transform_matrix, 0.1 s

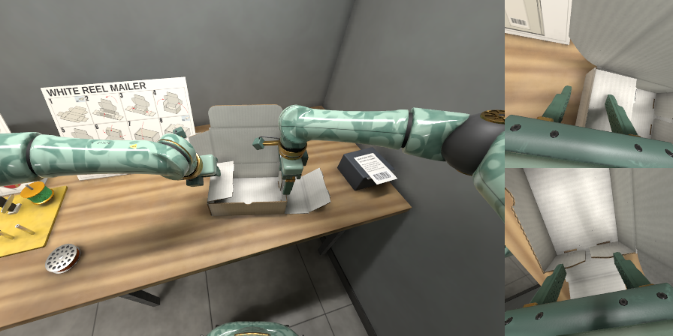R 515 -97 83, 2 1 -100, 100 3 2, 78. L 520 136 99, 49 -11 -87, 3 -99 14, 56. Base. Head 0 50. Camera 150 0 567, 64 0 -77, 0 -100 0
right matrix: -0.035 0.999 0.023 0.515 0.999 0.035 0.005 -0.097 0.004 0.023 -1.000 0.083; gripper: 0.078
left matrix: 0.873 0.035 0.487 0.520 0.100 -0.989 -0.109 0.136 0.478 0.144 -0.866 0.099; gripper: 0.056
base: 0.000 0.000 0.000
head: 0.002 0.872

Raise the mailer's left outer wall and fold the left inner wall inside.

right matrix: -0.034 0.999 0.014 0.514 0.999 0.034 0.001 -0.098 0.000 0.014 -1.000 0.073; gripper: 0.079
left matrix: 0.873 0.034 0.486 0.521 0.089 -0.992 -0.089 0.122 0.479 0.121 -0.869 0.092
